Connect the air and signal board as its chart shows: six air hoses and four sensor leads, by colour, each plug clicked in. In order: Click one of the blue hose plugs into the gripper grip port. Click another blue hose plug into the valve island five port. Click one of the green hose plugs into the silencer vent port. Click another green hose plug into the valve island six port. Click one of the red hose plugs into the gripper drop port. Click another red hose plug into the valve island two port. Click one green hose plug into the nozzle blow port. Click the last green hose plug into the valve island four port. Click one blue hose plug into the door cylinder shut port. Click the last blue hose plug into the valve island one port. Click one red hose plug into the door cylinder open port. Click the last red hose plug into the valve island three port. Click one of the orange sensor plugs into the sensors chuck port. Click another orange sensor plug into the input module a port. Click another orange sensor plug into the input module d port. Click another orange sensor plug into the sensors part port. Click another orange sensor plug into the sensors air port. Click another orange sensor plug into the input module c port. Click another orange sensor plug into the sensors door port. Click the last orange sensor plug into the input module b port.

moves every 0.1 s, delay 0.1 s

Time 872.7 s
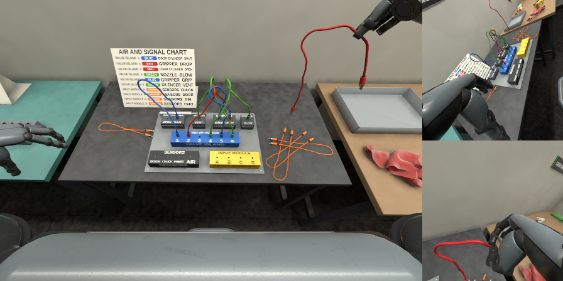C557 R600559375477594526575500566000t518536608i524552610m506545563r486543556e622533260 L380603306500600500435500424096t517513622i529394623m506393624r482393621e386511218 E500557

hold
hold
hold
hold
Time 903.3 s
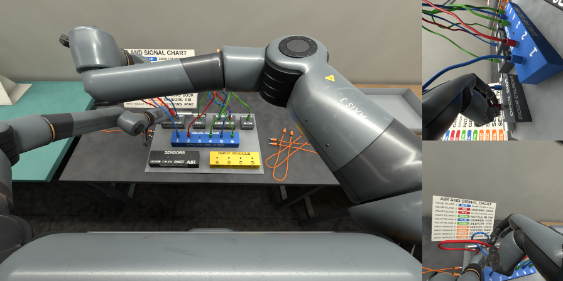C557 R441589363471594518552500585000t518535608i524552609m506545563r486543556e531545315 L442656389482574564411516457005t518464623i524443625m506442624r487448621e391567293 E500557

L501503505
L500503503
L500503502
L500503503
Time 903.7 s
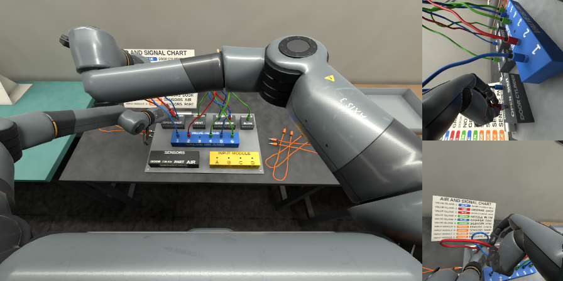C557 R441589363471594518552500585000t518535608i524552609m506545563r486543556e531545315 L442656390482574564411516457005t517464623i524443625m506442624r487448621e392567295 E500557

L501503505
L501504506
R501501501 L501505503
L501504499
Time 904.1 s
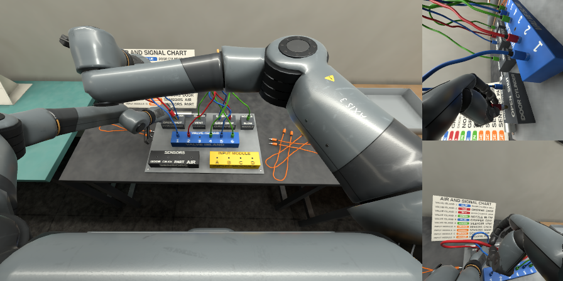C557 R441589363471594518552500585000t518535608i524552609m506545563r486543556e531545315 L442656391482574564411516457005t517464623i524443625m506441624r487448621e394566296 E500557

L500505498
R500500501
L500504500
hold
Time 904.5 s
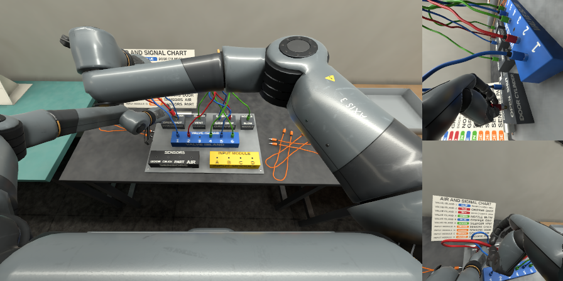C557 R441589363471594518552500585000t518535608i524552609m506545563r486543556e532545315 L442657391482574565411516457005t517464623i524443625m506441624r487448621e394567296 E500557

hold
hold
L499503500t505469485m500516491
hold
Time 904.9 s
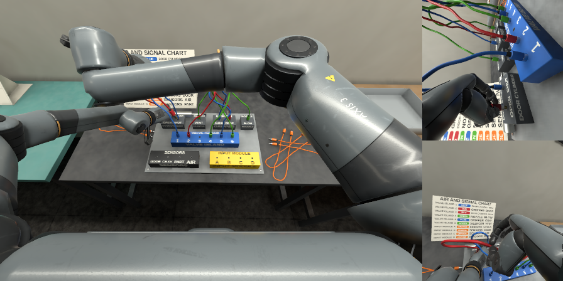C557 R441589363471594518552500585000t518535608i524552609m506545563r486543556e532545315 L442657391482574565411516457005t517464623i524443625m506441624r487448621e394567296 E500557

hold
hold
hold
Lt502486496i499511495m500514492r499493500
L500503500t503481494i499512495
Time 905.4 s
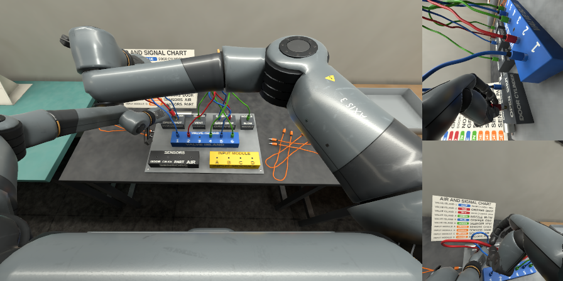C557 R441589363471594518552500585000t518535608i524552609m506545563r486543556e531545315 L442657391482574565411516457005t517464623i524443625m506441624r487448621e393567296 E500557

Lr499493500
L500503500i499510496r499492499
Lr499492499
Lt504480494r499491500
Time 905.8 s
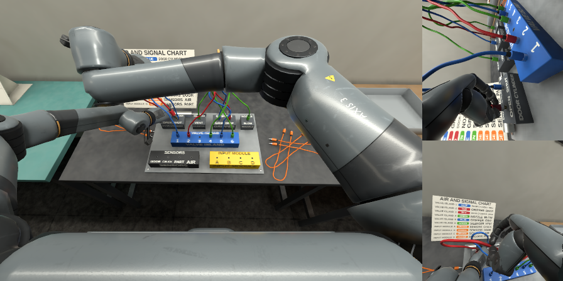C557 R441589363471594518552500585000t518535608i524552609m506545563r486543556e532545315 L442657391482574565411516457006t516466624i524444624m506443624r486440621e394567296 E500557

Lr499489501
hold
hold
L500505501500500500500
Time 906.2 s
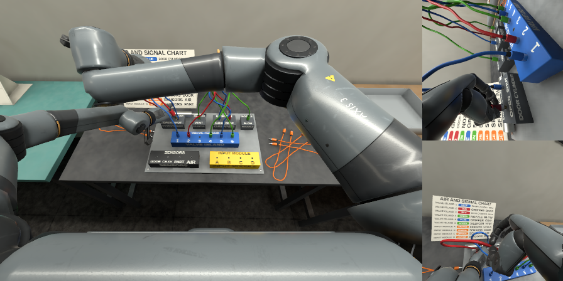C557 R441589363471594518552500585000t518535608i524552609m506545563r486543556e531545315 L442657391482574565411516457006t516466624i524444624m506443624r485427621e393567296 E500557

L499506501
L501507502497500501500
L502508504493499502500
L504510503495499503500
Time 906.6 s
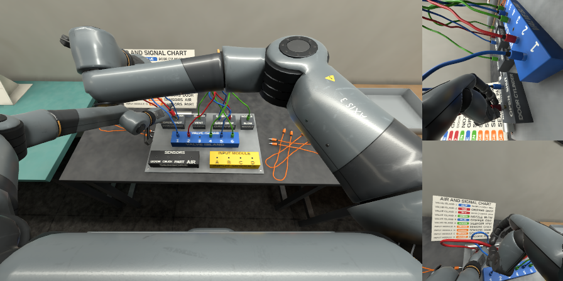C557 R441589363471594518552499585000t518535608i524552609m506545563r486543556e532545316 L442657392482575564411515457006t516467624i524444624m506443623r485426621e394566298 E500557

L504507501500499503500
L505506497503500503500e493526485
L500507496505500504500e497517492
L497509496507500501500e496516489
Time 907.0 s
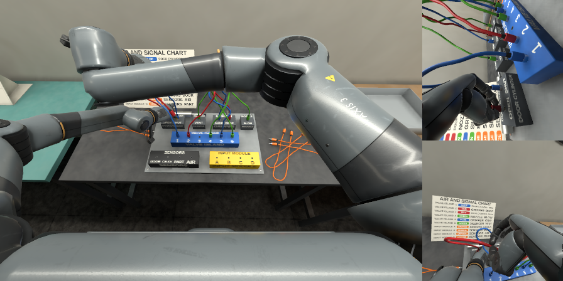C557 R441588363471594518552500585000t518535608i524552609m506545563r486543556e531545315 L444658392478575562411510456006t514467624i524446623m506443623r485426621e394571295 E500557

L496510495508501497500e496513489
L495510496505503493500e500499500
L493511497500504491500e505485512
L493511499494504493500e509478518
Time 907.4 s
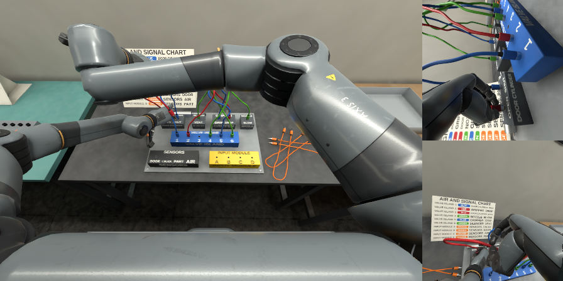C557 R441588363470594518552500585000t518535608i524552609m506545563r486543556e531545315 L442657391481568571411519459006t514467624i524446623m506442624r485426621e392573293 E500557

L494511501489502497500
R499501502 L496512502488498503500
L499513503491496507500
L501515501495497507500
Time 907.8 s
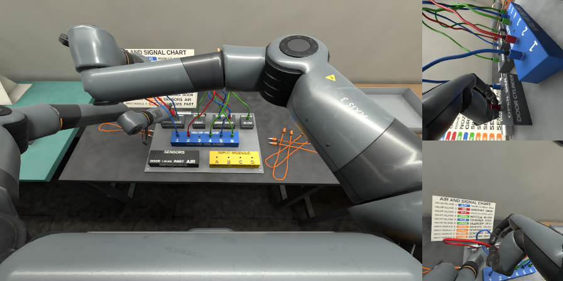C557 R441588363471594519552499585000t518535608i524552609m506545563r486543556e531545316 L442658392487576564411520459006t514466624i524445623m506441624r485426621e396564300 E500557

L501516499499498506500
L504516498501499506500
L500513498502499504500
R501501503 L497512496502500500500
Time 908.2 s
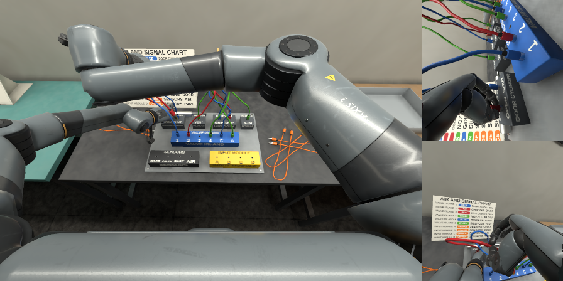C557 R441588363471594518552499585000t518535608i524552609m506545563r486543556e531545315 L443659392478575562411511455006t513467624i524446623m506442623r485426621e394573295 E500557

L495513496502502496500
L494513496501502496500
L494512497499501498500
R497501502 L494509497
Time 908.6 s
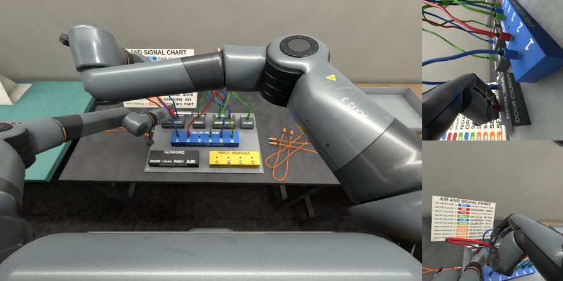C557 R441588364470594518552500585000t518535608i524552609m506545563r486543556e531545316 L442659392481572566411516458006t513467624i524446623m506442623r485426621e393572295 E500557

L496502498
L497499498
hold
L498500498
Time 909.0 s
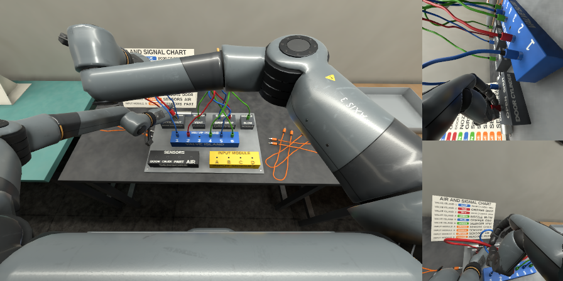C557 R441588363471594518552500585000t518535608i524552609m506545563r486543556e531545314 L442658391482574565411516458006t514466624i524445623m506442624r485426621e393570294 E500557

R500499498 L498500498
hold
hold
hold
